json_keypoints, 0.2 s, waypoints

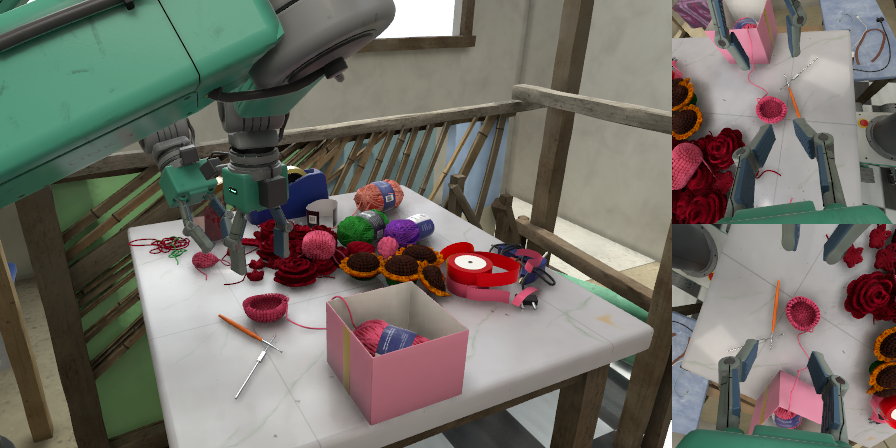R 430 -11 126, 0 1 -100, 96 29 0, 61. L 398 100 113, 18 -69 -70, -97 -25 0, 26. Camera 219 -646 458, 43 82 -39, 89 -46 0
{"right": {"points": [430.1, -11.4, 245.8, 391.1, -22.5, 125.8, 469.0, 1.1, 125.9]}, "left": {"points": [376.7, 182.2, 197.2, 375.8, 93.9, 112.8, 420.3, 105.4, 112.8]}}

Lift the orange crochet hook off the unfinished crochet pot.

{"right": {"points": [430.7, -11.5, 245.7, 391.3, -22.8, 125.8, 469.2, 0.9, 125.6]}, "left": {"points": [357.6, 136.6, 135.9, 367.7, 49.9, 51.3, 405.1, 63.4, 51.2]}}
